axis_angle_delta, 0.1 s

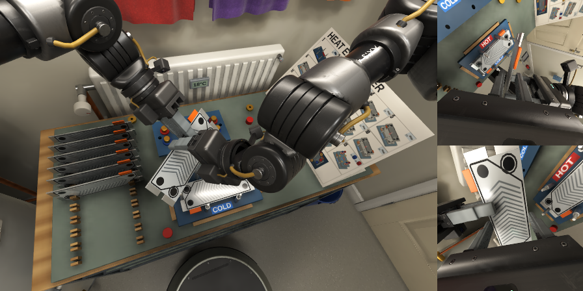R 454 29 226, 51 49 -71, -50 -50 -71, 75. L 501 19 241, -50 -50 -71, -50 -50 71, 22. Base. Camera 267 73 638, 42 -25 -87, -32 -94 12

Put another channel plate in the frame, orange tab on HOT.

right position: -0.1 -0.2 -0.2; rotation: 0.76 -0.41 0.50 0.1; gripper: 6.6
left position: 0.2 0.2 0.2; rotation: -0.63 0.32 0.71 0.1
base: 0.0 0.0 0.0
